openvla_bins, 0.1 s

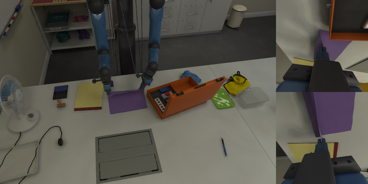R -225 6 1464, -1 63 78, 20 76 -62, 2. L 30 -33 1504, -34 67 66, 19 74 -64, 2. Base. Camera 1182, 0 -67 -74

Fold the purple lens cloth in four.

130 135 125 132 127 128 8 130 134 125 130 127 127 3 128 128 128
